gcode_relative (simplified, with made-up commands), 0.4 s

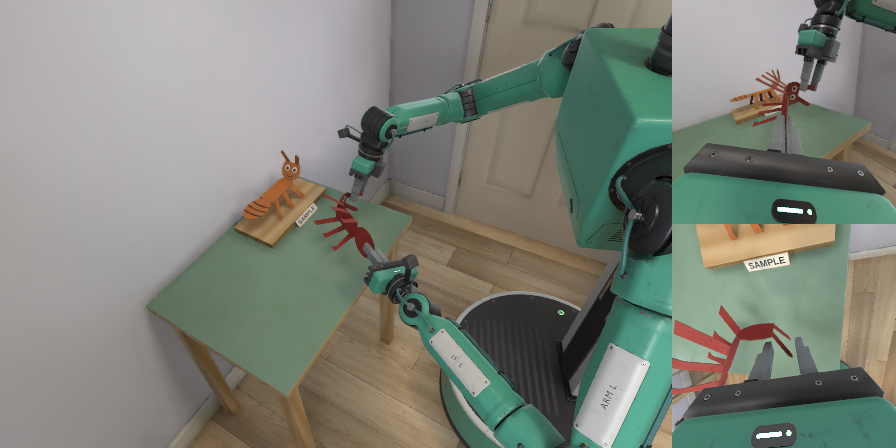R 585 -151 784, 27 20 -94, -22 -94 -26, 32. L 524 41 782, 63 -78 0, -73 -59 -34, 0. Camera 415 712 1543, 19 -69 -70, -98 -20 -7

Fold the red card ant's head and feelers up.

T1 G91 G1 X-9.3 Y-6.8 Z30.8 A-0.4 B-0.4 C0.9 S32.0
T2 G91 G1 X0.0 Y-0.1 Z0.0 A0.0 B0.0 C0.0 S0.0
